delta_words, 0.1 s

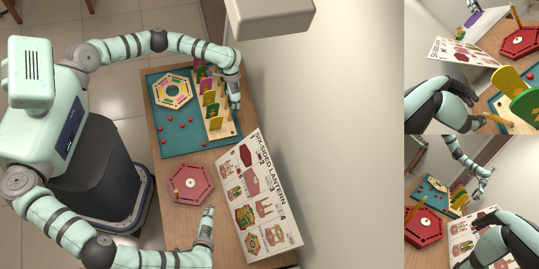R 30 1239 206, 5 95 32, 28 -32 90, 81, tips 13 -10 103, 18 89 104, 3 90 105. L 137 1262 667, 0 100 0, -37 0 93, 23, tips 12 -21 104, 20 -57 105, 6 -57 105. Base. Camera 1439, 1 92 39, 100 -2 0

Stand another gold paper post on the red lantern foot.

R right 0t500500500i500500500 L down 7 open 1t500500500i500500500m500500500 B500500500
